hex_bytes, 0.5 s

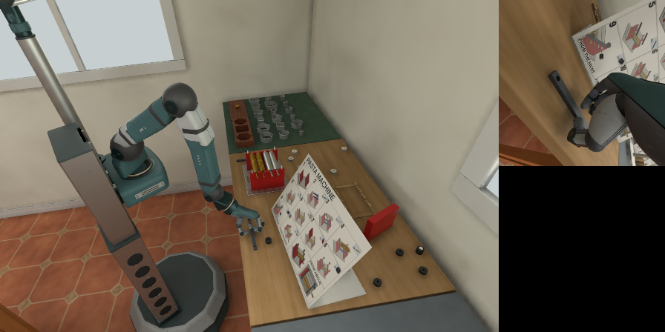R -53 859 652, 10 90 -42, 99 -4 16, 10, tips 17 29 107, 18 64 108, 6 43 74. Base. Camera 865, -5 62 78, 100 8 0

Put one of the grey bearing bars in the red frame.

8287FE85A80180C802F898078457F98097BC7FD800800800800800800
